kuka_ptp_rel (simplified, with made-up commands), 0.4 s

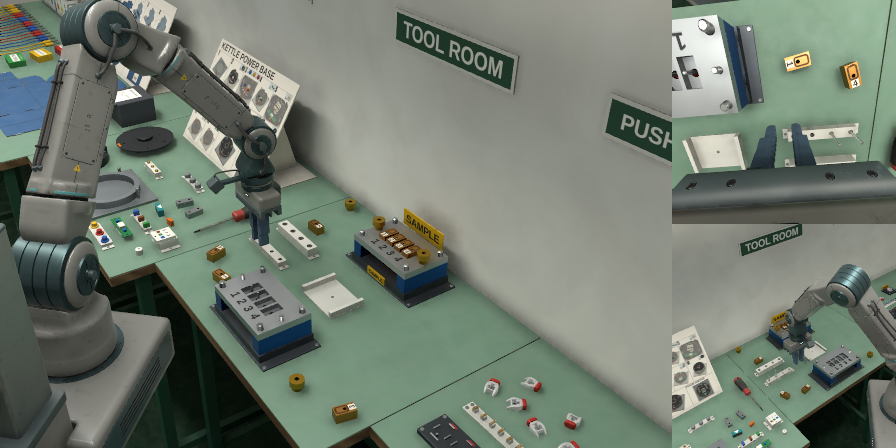R joints 1 32 -35 116 27 41 -7, 449 -216 100, -1 0 -100, 72 69 -1, 18. Torso joints 512. Base. Camera -789 -606 943, 83 15 -53, 18 -98 0

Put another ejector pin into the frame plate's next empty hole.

PTP_REL {A1 -2.35, A2 7.98, A3 1.59, A4 -12.42, A5 1.82, A6 5.09, A7 6.43}
